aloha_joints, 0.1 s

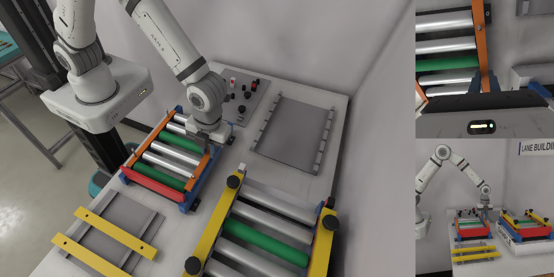R joints 5 32 104 0 44 81, 582 -49 948, -1 0 -100, 100 6 -1, 17. Torso joints 522. Base. Camera 797 -386 1501, -34 53 -78, 86 51 -3
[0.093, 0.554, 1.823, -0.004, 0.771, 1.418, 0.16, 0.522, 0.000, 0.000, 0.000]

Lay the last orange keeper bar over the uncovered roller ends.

[0.093, 0.584, 1.832, -0.004, 0.732, 1.418, 0.00, 0.522, 0.000, 0.000, 0.000]
